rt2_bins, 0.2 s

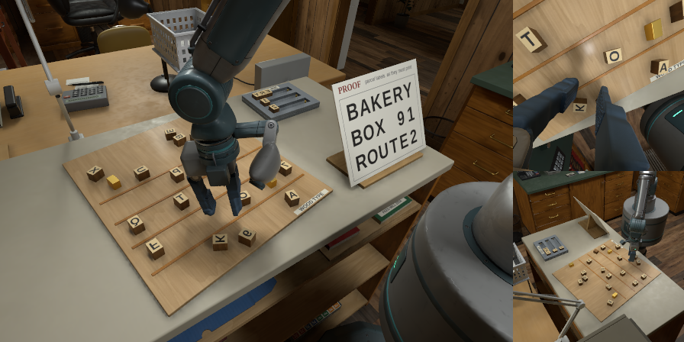R 445 221 69, -9 -12 -99, -73 -66 15, 34. Base. Camera 140 490 514, 51 -55 -66, -72 -70 3

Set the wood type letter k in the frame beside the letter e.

0 110 146 124 130 129 144 160 128 128 128
